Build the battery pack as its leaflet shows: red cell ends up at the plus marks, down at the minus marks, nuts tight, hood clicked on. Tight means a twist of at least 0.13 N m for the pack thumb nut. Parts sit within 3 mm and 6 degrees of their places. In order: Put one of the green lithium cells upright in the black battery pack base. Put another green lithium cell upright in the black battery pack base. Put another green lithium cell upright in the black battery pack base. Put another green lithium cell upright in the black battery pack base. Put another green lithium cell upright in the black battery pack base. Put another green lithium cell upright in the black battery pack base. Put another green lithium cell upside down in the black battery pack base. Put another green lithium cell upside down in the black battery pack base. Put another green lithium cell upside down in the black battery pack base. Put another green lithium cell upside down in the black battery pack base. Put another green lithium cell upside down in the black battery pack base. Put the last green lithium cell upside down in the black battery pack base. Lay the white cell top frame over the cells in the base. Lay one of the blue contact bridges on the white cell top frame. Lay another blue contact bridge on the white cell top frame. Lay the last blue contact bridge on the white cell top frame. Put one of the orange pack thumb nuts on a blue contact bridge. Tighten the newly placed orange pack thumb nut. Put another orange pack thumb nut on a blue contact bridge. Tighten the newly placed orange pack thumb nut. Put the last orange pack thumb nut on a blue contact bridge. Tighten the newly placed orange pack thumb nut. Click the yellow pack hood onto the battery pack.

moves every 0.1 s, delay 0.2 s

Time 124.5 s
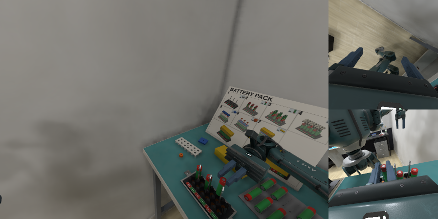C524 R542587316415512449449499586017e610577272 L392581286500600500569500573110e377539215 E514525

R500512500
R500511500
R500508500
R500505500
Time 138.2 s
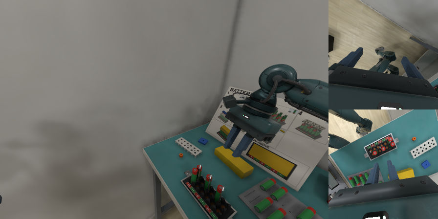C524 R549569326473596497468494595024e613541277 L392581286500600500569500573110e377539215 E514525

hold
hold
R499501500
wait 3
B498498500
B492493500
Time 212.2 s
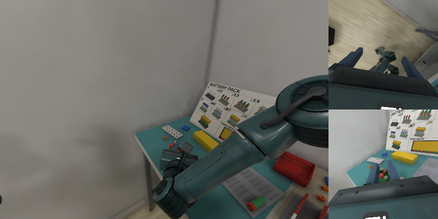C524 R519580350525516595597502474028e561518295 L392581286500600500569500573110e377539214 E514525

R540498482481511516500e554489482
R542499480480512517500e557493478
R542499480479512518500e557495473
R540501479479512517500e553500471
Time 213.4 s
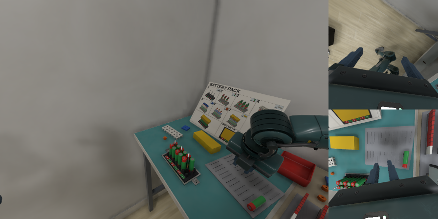C524 R564589327516594531562516423024e616522267 L392581287500600500569500573110e377539214 E514525

R528521483482510515500
R520515487487507511500
R511508493492504506500
R504503497497502502500
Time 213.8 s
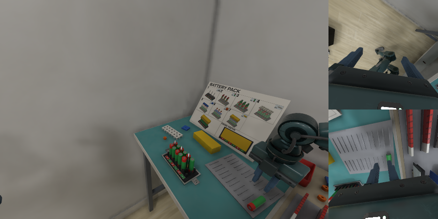C524 R578600318492600499544503410024e625534257 L392581286500600500569500573110e377539214 E514525

hold
hold
hold
hold
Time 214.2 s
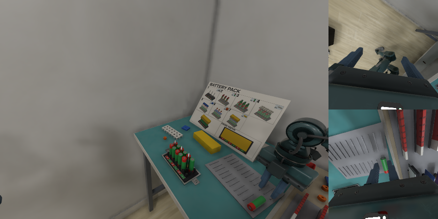C524 R580601317489599495542500409024e626535257 L392581286500600500569500573110e377539214 E514525

R501509500499500500500
R501519500499501500500
R501521500499501500500
R500517500
R500513500e499500502
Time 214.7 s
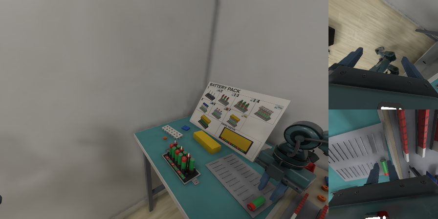C524 R580606317489599494541499409024e626537258 L392581286500600500569500573110e377539214 E514525

R500510500e499500502
R500505500
hold
hold
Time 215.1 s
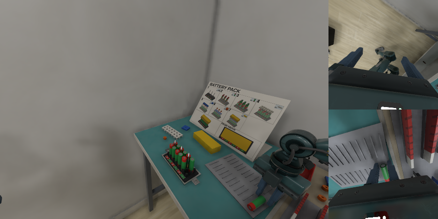C524 R581611317489599494541499409024e625537259 L392581286500600500569500573110e377539214 E514525

R500500500500500500485
hold
hold
hold
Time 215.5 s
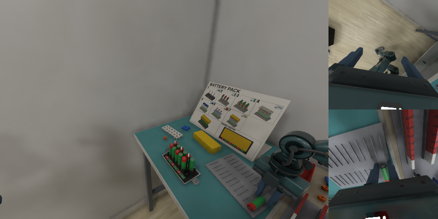C524 R581612317489599494541499409018e625538259 L392581287500600500569500573110e377539214 E514525

hold
hold
R500487500
R499473500501499499500
R494467500502498498500
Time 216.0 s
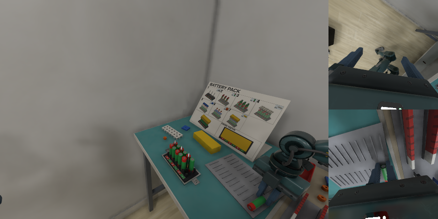C524 R581611317489599494541499409017e625538259 L392581286500600500569500573110e377539214 E514525

R488469500504495497500
R475473502508489494500
R461478502512484490500
R450479502514481488500e478475524
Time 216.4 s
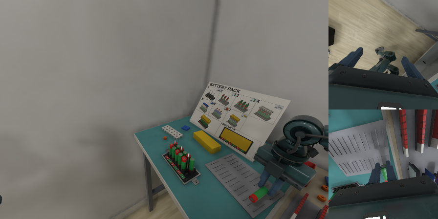C524 R575597317494600500549503413017e624531259 L392581286500600500569500573110e377539215 E514525

R446477502515479487500e471471528
R445476503516478487500e465470529
R444475503517478487500
R443475503517478487500
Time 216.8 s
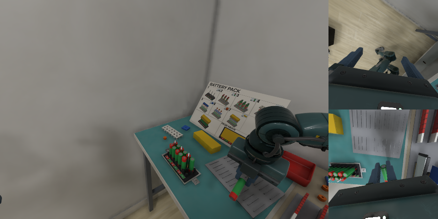C524 R556588318509598520571508430017e616523267 L392581286500600500569500573110e377539215 E514525

R443474503516478487500
R444475503516479487500
R448477502515481488500e448475513
R463484501511486492500e462482506
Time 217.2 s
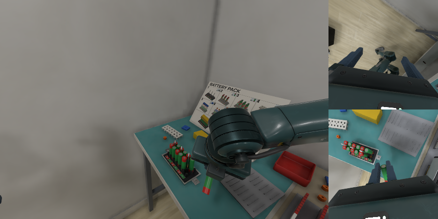C524 R528575320516584551593505463017e590507281 L392581286500600500569500573110e377539215 E514525

R478490501506492495500
R491496501502496498500
hold
hold
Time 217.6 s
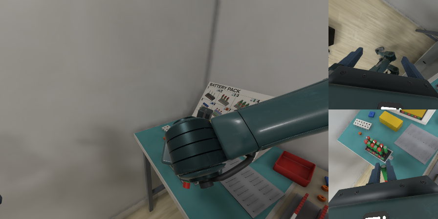C524 R517571320515577562597499477017e579502282 L392581287500600500569500573110e377539214 E514525

hold
hold
R501500503503500499500
R502499507506500499500
R503499512510500497500
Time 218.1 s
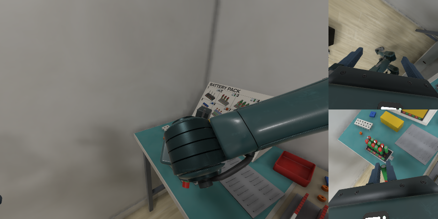C524 R517571320515577562597500477017e579502282 L392581286500600500569500573110e377539214 E514525

R504499516515500496500
R504499518517500496500
R504499519518500496500
R505499519518500495500
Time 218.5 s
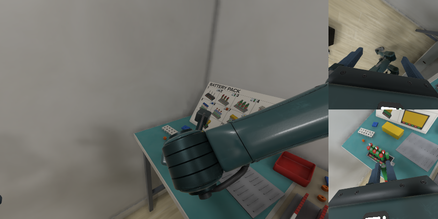C524 R518571325518566573597499477017e576502283 L392581286500600500569500573110e377539214 E514525

R505499519518500495500e480501505
R504498518518500496500e479502505
R504498518518500496500
R505499517517500496500
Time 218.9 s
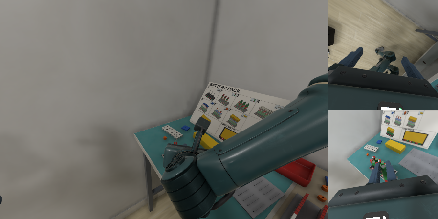C524 R520570333522543588597499477017e569502285 L392581286500600500569500573110e377539214 E514525

R504499515515500496500
R502499510511500497500
R501501505506500498500
R501511502503500499500
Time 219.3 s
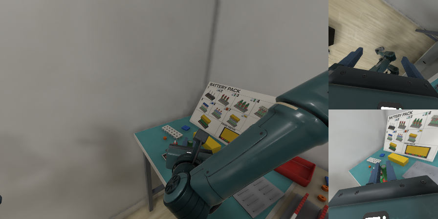C524 R522570341523516596597499477017e560506289 L392581286500600500569500573110e377539214 E514525

R500523500e489515509
R500534500e485523512
R500538500e486527514
R501532500
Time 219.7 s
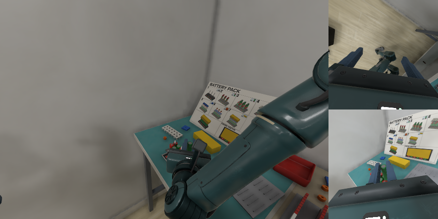C524 R522576342523512597597499477017e555512292 L392581286500600500569500573110e377539214 E514525

R500522500
R500515499
R500512499e502514505
R500511500e507517506
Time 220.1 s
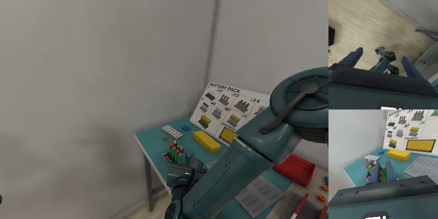C524 R522588342523512597597499477017e552521296 L392581287500600500569500573110e377539214 E514525

R500511500e505515505
R500508500
R500505500
R500503500
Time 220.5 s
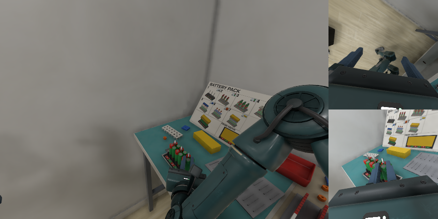C524 R522593342524512596597499476017e554527298 L392581286500600500569500573110e377539214 E514525

hold
hold
hold
R500499500500500500515
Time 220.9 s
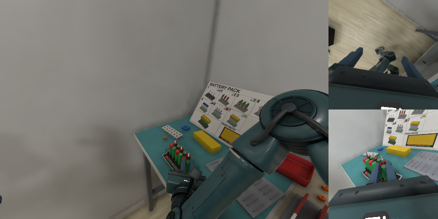C524 R522594342523512596597499477017e553527298 L392581286500600500569500573110e377539214 E514525

R500499500500500500508
R500500500
hold
R500497500
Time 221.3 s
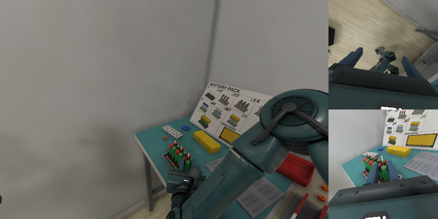C524 R522594342523512596597499477025e554527298 L392581286500600500569500573110e377539215 E514525

R500490500
R500480500499500500540
R501469500499500500540
R504466502497499500540
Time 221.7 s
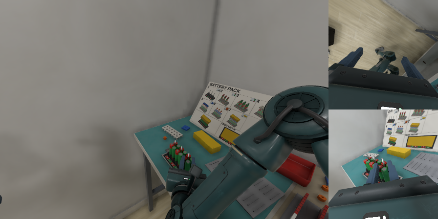C524 R522591342523512596597499477025e554526298 L392581286500600500569500573110e377539214 E514525

R508474504493498499536
R514482507487496498500
R521488509481493498500e545467473
R525491510477491498500e550468467
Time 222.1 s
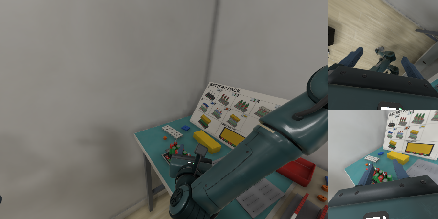C524 R526578344521523595598495480062e566511291 L392581286500600500569500573110e377539214 E514525

R526491509476490498500e548474464
R526491509475491498500
R525491508476491498500e537490470
R523491508478491498500e532499478
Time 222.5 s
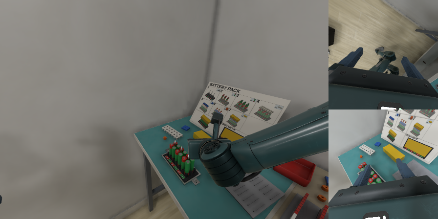C524 R535575347511550586599488494071e582502281 L392581287500600500569500573110e377539215 E514525

R522492507480492498500e527507486
R521492506481493498500e522511492
R521493506481493498500
R522492506480492498500
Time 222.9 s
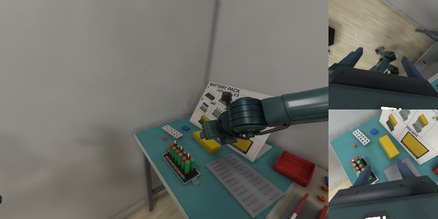C524 R547570351503577564598486512071e598501270 L392581286500600500569500573110e377539215 E514525

R523491505480492498500
R519493503483493498500
R511496502489495499500
R505498501494497499500
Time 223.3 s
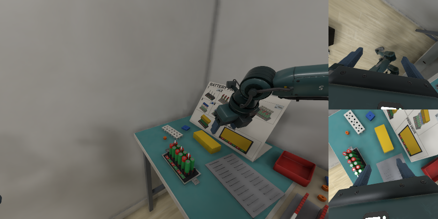C524 R555567353500590543596489524071e601505271 L392581286500600500569500573110e377539214 E514525

hold
hold
hold
B502502502
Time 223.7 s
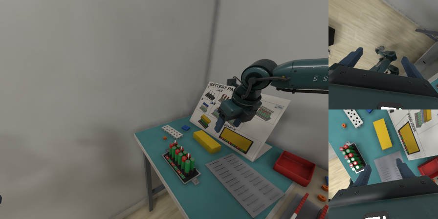C524 R557566353499593535595490529071e600507273 L392581286500600500569500573110e377539215 E514525

B506508506
B511517512
B515524517
B518529521
B519531523
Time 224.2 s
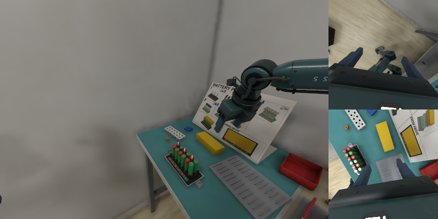C524 R557566353499593536595490529071e599507275 L392581287500600500569500573110e376539215 E514525

B519530523
B517526520
B513519515
B507511508
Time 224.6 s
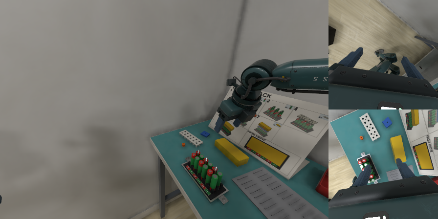C524 R557566353499593536595490529071e599507274 L392581286500600500569500573110e377539215 E514525

R501499499 B505505505
B512505509
B526510518
B539517526
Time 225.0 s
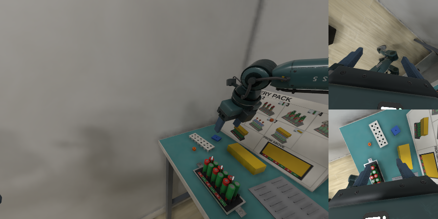C524 R557566354499593536595490529071e600507275 L392581287500600500569500573110e377539215 E514525

B545520530
B542519528
B532514522
B516507512
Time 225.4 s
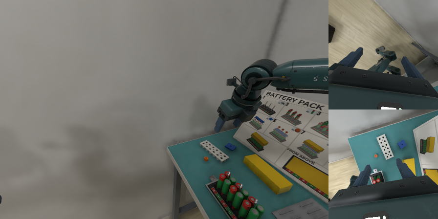C524 R557566353499593536595490529071e600506276 L392581286500600500569500573110e377539215 E514525

hold
hold
hold
hold
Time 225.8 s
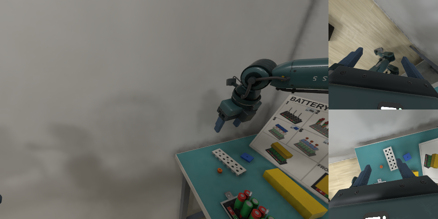C524 R557566353499593536595490529071e600507273 L392581287500600500569500573110e377539215 E514525

hold
hold
R502505501498499500500
R505513501496498500500
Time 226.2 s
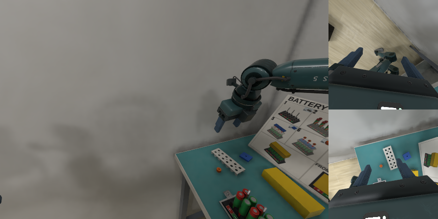C524 R557566353499593536595490529071e600507273 L392581287500600500569500573110e377539215 E514525

R509524502492497499500
R513533503489496499500
R516540505487495499500
R517543505486495498500
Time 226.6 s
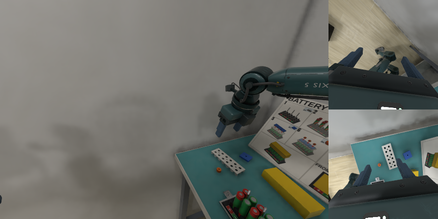C524 R561575354499597525594492534071e600512277 L392581287500600500569500573110e377539215 E514525

R516541504486495498500
R514536503488495499500
R511526503491496499500
R507516502495498499500
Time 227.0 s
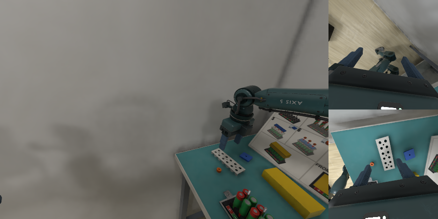C524 R567591356499600507591498541071e598521284 L392581286500600500569500573110e377539214 E514525

R503507501498499500500
R501502500
hold
hold
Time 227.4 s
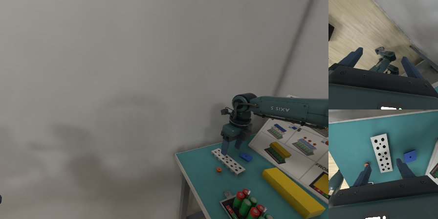C524 R569597356500600500590500544071e596527288 L392581286500600500569500573110e377539215 E514525

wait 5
R501506500
R501513500
R500521501499501500500
R499526502
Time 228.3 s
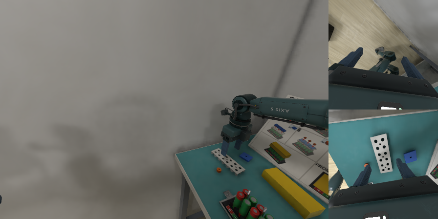C524 R569599356500600500590500544071e596527288 L392581287500600500569500573110e377539215 E514525

R500525502
R500521501e496506504
R500515500500501499500e497505503
R500509500e499505502
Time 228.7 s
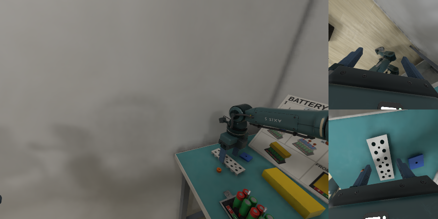C524 R569609357500600499590501543071e595533289 L392581286500600500569500573110e377539214 E514525

R500505500500500500500e499502501
hold
hold
R500500500500500500468
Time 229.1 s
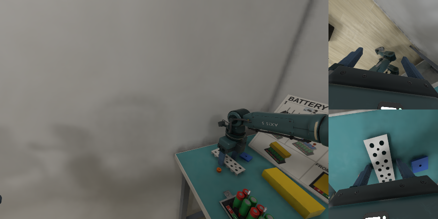C524 R569612357500600499590500543071e594534290 L392581286500600500569500573110e377539215 E514525

hold
hold
hold
hold
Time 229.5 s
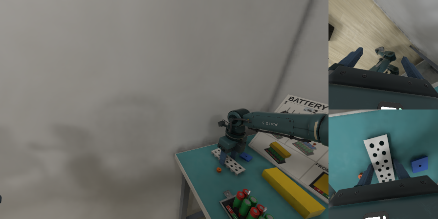C524 R569612357500600499590500543052e594534290 L392581286500600500569500573110e377539215 E514525

hold
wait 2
R500489500
R500477500
R499464498
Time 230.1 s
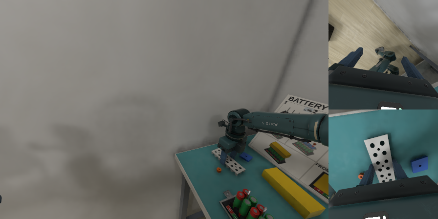C524 R569611357500600499590500543049e594533290 L392581286500600500569500573110e377539214 E514525

R498458495
R495459487501500500500
R492464478500501500500
R489463469
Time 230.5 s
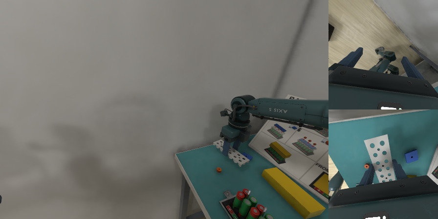C524 R568595354500600500590500543049e596524286 L392581286500600500569500573110e377539215 E514525

R486458464499502501500
R484455461500503501500e510469473
R484456459500503500500
R484463459499502500500
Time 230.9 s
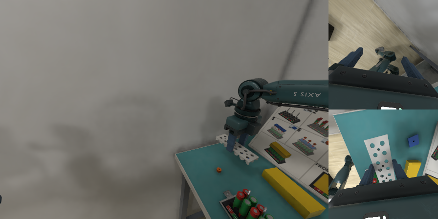C524 R563577340500600501592500540049e601512276 L392581286500600500569500573110e377539215 E514525

R485474459499502500500
R484492458499502500500
R483509456499503500500
R482523455499503500500e508496487
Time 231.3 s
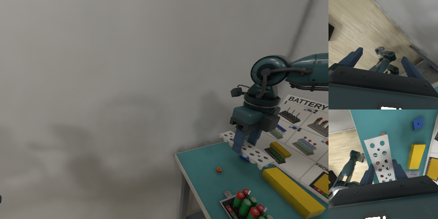C524 R557566324500600501593500537049e604505268 L392581286500600500569500573110e377539215 E514525

R482530454e506497490
R482533455499502501500e504499494
R484531459
R488522469500502500500
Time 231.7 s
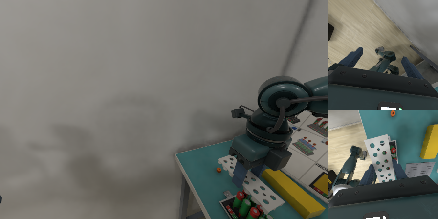C524 R548578303500600500594500534049e608503261 L392581287500600500569500573110e377539215 E514525

R493513482
R497506492
hold
R500500500
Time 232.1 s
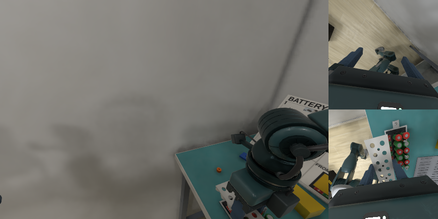C524 R545584293500600500595500532049e608503262 L392581286500600500569500573110e377539215 E514525

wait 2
R505500502
R510501503
R519502506
R526502508499500500500
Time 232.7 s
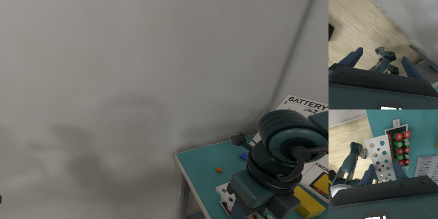C524 R546585294500600500595500532049e608503261 L392581286500600500569500573110e377539215 E514525

R529503509
R528503509
R521502506e509506490
R514501504e505502493
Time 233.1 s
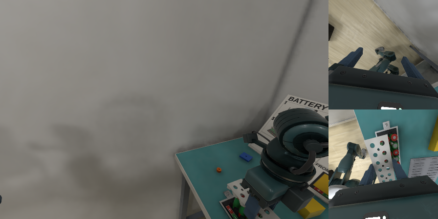C524 R557586297500600499595500532049e616509255 L392581286500600500569500573110e377539215 E514525

R506500502500500500500
R502500501
hold
hold
